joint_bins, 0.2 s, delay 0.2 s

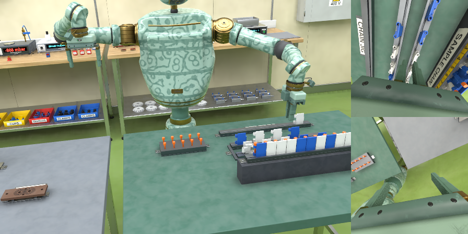R joints 108 71 -77 110 -136 148 163, 383 -370 1240, 0 0 -100, 0 -100 0, 110. L joints 58 64 -52 79 115 -112 149, 465 484 1006, -2 -6 -100, 97 23 -4, 16. Torso joints 413. Camera 1748 114 1590, -91 -7 -41, -6 100 -6

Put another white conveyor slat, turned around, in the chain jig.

130 128 127 128 128 129 127 255 138 125 120 127 128 125 130 36 127
